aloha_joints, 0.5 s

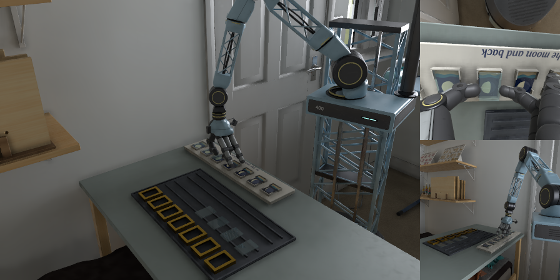R joints 62 44 11 122 -4 15 -126, 403 -405 36, 9 8 -99, 25 96 9, 36, tips 0 -31 158, 30 117 164, 0 28 160, -30 115 165. Torso joints 576. Base. Camera 1634 594 882, -68 -59 -43, -64 77 -3
[1.088, 0.772, 0.188, 2.129, -0.067, 0.261, -2.204, 0.23, 0.000, -0.031, 0.158, 0.030, 0.117, 0.164, 0.000, 0.028, 0.160, -0.030, 0.115, 0.165, 0.576, 0.000, 0.000, 0.000]

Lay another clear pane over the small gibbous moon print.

[1.018, 0.779, 0.126, 2.117, -0.079, 0.277, -2.165, 0.21, 0.000, -0.029, 0.158, 0.030, 0.119, 0.163, 0.000, 0.027, 0.159, -0.030, 0.116, 0.164, 0.576, 0.000, 0.000, 0.000]
